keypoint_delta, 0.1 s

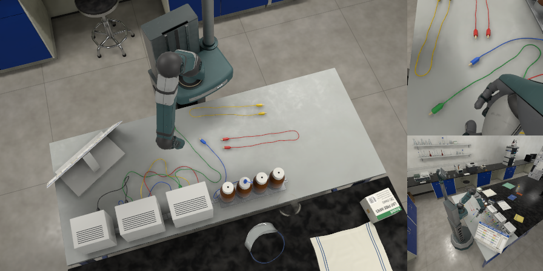R -207 1840 818, -44 68 58, 73 65 -21, 13, tips 17 27 107, 18 67 108, 6 43 74. Base. Camera 1943, -3 91 41, 100 3 0

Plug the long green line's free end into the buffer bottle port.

R505506535482508472496507487t500500500i500499500m500500499 B500500500
